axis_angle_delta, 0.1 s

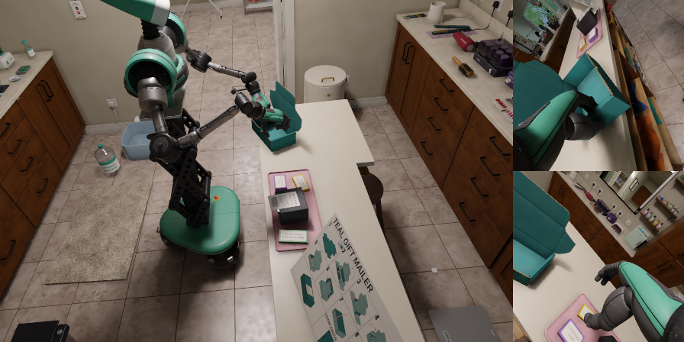R 478 -322 1120, 12 3 -99, 92 36 13, 62, tips 15 8 124, 24 85 126, 6 85 125, -10 41 66, -21 40 59. L 430 56 920, 12 5 -99, -36 93 0, 4, tips 16 -48 124, 23 -67 124, 7 -66 124, -11 -43 56, -22 -42 51. Base. Camera 409 -1493 2007, -2 73 -68, 100 -5 -8

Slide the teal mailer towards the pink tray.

right position: -0.5 -0.9 1.2; rotation: 0.02 -0.04 -1.00 9.2; gripper: 6.3; thumb: 0.0 0.0 0.0; index: 0.0 -0.1 -0.1; middle: 0.0 0.0 0.1; ring: 0.0 0.0 0.0; little: 0.0 0.0 0.0
left position: 0.0 0.0 0.0; rotation: 0.68 0.52 0.52 0.1; gripper: 0.0; thumb: 0.3 -2.9 -1.6; index: -0.1 1.3 -0.4; middle: -0.1 1.4 -0.5; ring: 0.0 0.0 0.0; little: 0.1 0.1 0.1
base: 0.0 0.0 0.0
